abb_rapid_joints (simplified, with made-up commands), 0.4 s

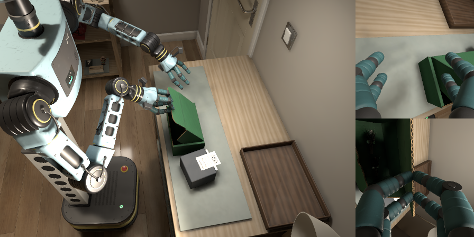R joints 19 17 -64 125 -22 -89 58, 435 5 255, 81 10 -58, 58 7 81, 0, tips 19 -9 130, 19 4 130, -19 5 130, -19 -9 130. L joints 0 51 -24 117 34 -43 131, 504 216 175, 67 -31 -67, -12 -94 32, 88, tips 19 52 132, 19 -52 131, -19 -53 131, -19 51 131. Torso joints 838. Base. Camera 426 -649 1086, 4 58 -82, 100 -4 2
T_ROB_R: MoveAbsJ [19.4,17.3,-64.5,124.9,-21.7,-88.7,57.5], v10, fine, tool0;
T_ROB_R: g_MoveTo 0.0;
T_ROB_R: Set_thumb [18.5,-9.0,129.5];
T_ROB_R: Set_index [18.6,4.4,129.9];
T_ROB_R: Set_middle [-18.6,4.5,129.7];
T_ROB_R: Set_ring [-18.6,-9.1,130.2];
T_ROB_L: MoveAbsJ [-0.1,51.5,-24.4,117.0,33.6,-43.1,131.4], v10, fine, tool0;
T_ROB_L: g_MoveTo 87.5;
T_ROB_L: Set_thumb [18.5,51.6,131.6];
T_ROB_L: Set_index [18.6,-52.1,131.3];
T_ROB_L: Set_middle [-18.6,-52.7,131.1];
T_ROB_L: Set_ring [-18.6,51.1,131.4];
Set_torso [838.1];
Set_base [0.0,0.0,0.0];

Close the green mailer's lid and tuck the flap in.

T_ROB_R: MoveAbsJ [18.6,18.2,-65.6,125.3,-24.0,-87.4,59.0], v20, fine, tool0;
T_ROB_R: Set_thumb [18.5,4.1,123.4];
T_ROB_R: Set_index [18.6,-17.3,116.1];
T_ROB_R: Set_middle [-18.6,-16.4,116.7];
T_ROB_R: Set_ring [-18.6,14.2,116.7];
T_ROB_L: MoveAbsJ [34.3,30.3,-40.8,80.3,69.5,-59.6,100.2], v400, fine, tool0;
T_ROB_L: g_MoveTo 87.6;
T_ROB_L: Set_thumb [18.5,51.9,131.6];
T_ROB_L: Set_index [18.6,-52.5,131.3];
T_ROB_L: Set_middle [-18.6,-52.2,131.1];
T_ROB_L: Set_ring [-18.6,51.6,131.3];
Set_base [0.0,0.1,0.0];
